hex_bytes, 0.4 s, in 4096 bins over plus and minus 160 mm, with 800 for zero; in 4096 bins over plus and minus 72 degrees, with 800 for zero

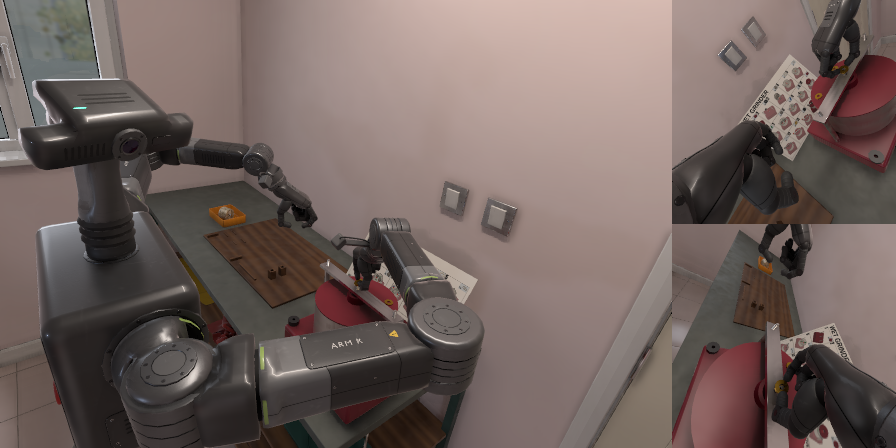R 105 532 782, 0 100 0, -18 0 98, 7, tips 17 31 106, 18 62 108, 6 45 64, -10 42 57, -22 42 52. L -73 480 962, 0 100 0, -99 0 -15, 15, tips 17 -26 106, 17 -68 108, 6 -44 74, -10 -40 66, -21 -39 60. Base. Camera 812, 4 43 90, 100 -8 0

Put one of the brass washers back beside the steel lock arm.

7FD805813800800800F7E800800800800800800800800800800800800800800800800800800800800800D6B800800800800800800800800800800800800800800800800800800
